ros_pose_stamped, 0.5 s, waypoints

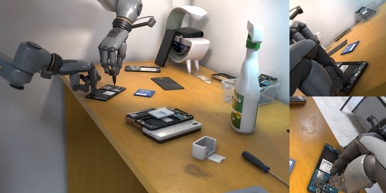R 551 -146 64, 1 0 -100, -97 -26 -1, 1, tips 17 37 123, 24 54 124, 6 55 125, -14 43 56. L 465 -154 16, 46 -13 -88, -85 23 -48, 0, tips 23 -44 81, 23 -40 120, 6 -44 75, -13 -40 67. Base. Camera -174 -1048 377, 65 68 -32, 73 -68 4
right_pose: {position: {x: 0.5514, y: -0.1460, z: 0.0640}, orientation: {x: -0.792, y: 0.610, z: -0.003, w: 0.002}}
right_gripper: {position: 0.0008}
right_thumb: {thumb_x: 0.0169, thumb_y: 0.0373, thumb_z: 0.1230}
right_index: {index_x: 0.0241, index_y: 0.0541, index_z: 0.1242}
right_middle: {middle_x: 0.0056, middle_y: 0.0551, middle_z: 0.1246}
right_ring: {ring_x: -0.0136, ring_y: 0.0431, ring_z: 0.0563}
left_pose: {position: {x: 0.4646, y: -0.1543, z: 0.0160}, orientation: {x: -0.589, y: 0.769, z: -0.199, w: 0.149}}
left_gripper: {position: 0.0000}
left_thumb: {thumb_x: 0.0234, thumb_y: -0.0437, thumb_z: 0.0806}
left_index: {index_x: 0.0229, index_y: -0.0397, index_z: 0.1203}
left_middle: {middle_x: 0.0056, middle_y: -0.0437, middle_z: 0.0751}
left_ring: {ring_x: -0.0131, ring_y: -0.0405, ring_z: 0.0666}
base: {forward: 0.0000, left: 0.0000, turn_left: 0.000}

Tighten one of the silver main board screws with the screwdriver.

right_pose: {position: {x: 0.5481, y: -0.1449, z: 0.0719}, orientation: {x: -0.792, y: 0.610, z: -0.002, w: 0.001}}
right_gripper: {position: 0.0000}
right_thumb: {thumb_x: 0.0189, thumb_y: 0.0573, thumb_z: 0.1151}
right_index: {index_x: 0.0241, index_y: 0.0463, index_z: 0.1213}
right_middle: {middle_x: 0.0056, middle_y: 0.0421, middle_z: 0.1176}
right_ring: {ring_x: -0.0134, ring_y: 0.0422, ring_z: 0.0562}
left_pose: {position: {x: 0.4659, y: -0.1521, z: 0.0085}, orientation: {x: -0.588, y: 0.772, z: -0.192, w: 0.148}}
left_thumb: {thumb_x: 0.0244, thumb_y: -0.0430, thumb_z: 0.0806}
left_index: {index_x: 0.0229, index_y: -0.0367, index_z: 0.1183}
left_middle: {middle_x: 0.0056, middle_y: -0.0436, middle_z: 0.0756}
left_ring: {ring_x: -0.0131, ring_y: -0.0405, ring_z: 0.0665}
